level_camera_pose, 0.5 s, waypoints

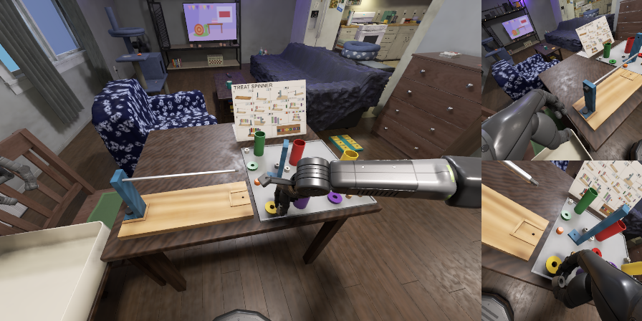R 128 494 310, -6 97 -24, -1 24 97, 18, tips 15 31 124, 24 64 125, 7 64 124, -11 42 56, -22 41 51. L -493 305 235, 35 94 -3, -9 0 -100, 26, tips 15 -26 124, 24 -67 126, 6 -67 126, -10 -41 66, -21 -39 60. Base. Head 6 37. Camera 579, -1 67 74, 100 1 0
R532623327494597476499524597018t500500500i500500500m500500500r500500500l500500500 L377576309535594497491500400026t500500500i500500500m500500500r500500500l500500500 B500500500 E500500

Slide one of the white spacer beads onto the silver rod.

R525616327464584459505545589003t501507498i499497499m500497499 Lr500500499
